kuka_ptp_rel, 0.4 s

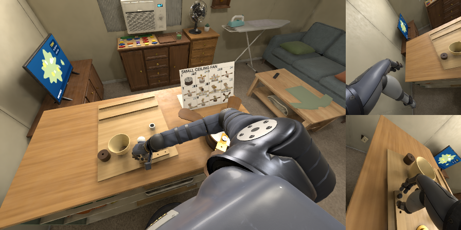R joints 32 42 -76 103 22 -42 35, 434 -101 47, 0 0 -100, 78 62 0, 28, tips 15 25 125, 24 68 125, 6 68 125, -10 40 66, -21 40 60. L joints 63 94 -33 138 87 -83 46, 379 332 483, 0 0 -100, -100 0 0, 96, tips 15 12 123, 21 -106 124, 4 -106 125, -13 -107 122, -28 -104 102. Torso joints 913. Base. Head -40 50. Camera 109 -49 761, 49 -41 -77, -64 -77 0

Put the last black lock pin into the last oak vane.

R: PTP_REL {A1 -0.43, A2 -0.56, A3 -0.07, A4 -1.22, A5 -0.46, A6 0.80, A7 -0.06}
R: GRIP(10.2)
R: SET_thumb({thumb_x 0.0, thumb_y 7.7, thumb_z 0.1})
R: SET_index({index_x 0.0, index_y -6.5, index_z 0.1})
R: SET_middle({middle_x 0.0, middle_y -6.9, middle_z 0.1})
